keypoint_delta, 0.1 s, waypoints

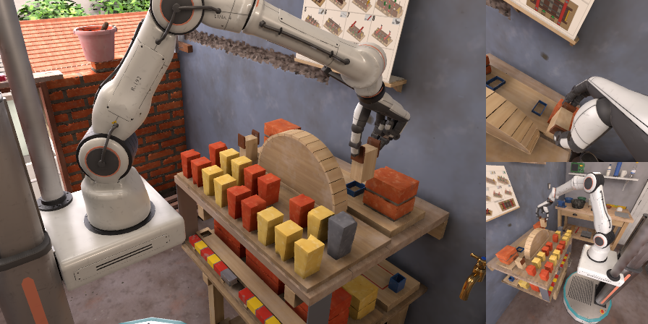R 341 460 974, -7 99 11, 82 0 58, 66, tips 21 23 176, 34 110 178, 9 110 178, -15 61 80, -31 59 72. Base. Camera 709, 0 46 89, 100 1 0

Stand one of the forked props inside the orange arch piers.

R506491559514500508491499491t502532494i499483497m499483496r500500500l501499501 B500500500
